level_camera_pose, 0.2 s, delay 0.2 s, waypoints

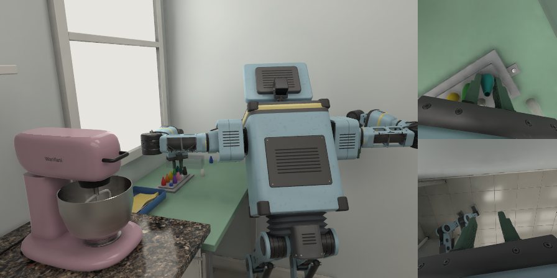R 745 493 1540, 0 100 0, 98 0 -19, 42. L -188 574 1602, 1 100 0, 91 -1 41, 25. Base. Camera 609, -1 24 97, 100 3 0
R686623635500600500598500481042 L453644650501600500591499541025 B500500500

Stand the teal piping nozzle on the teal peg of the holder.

R686623635500600499598499481042 L453644650501600500591499541035 B499500500
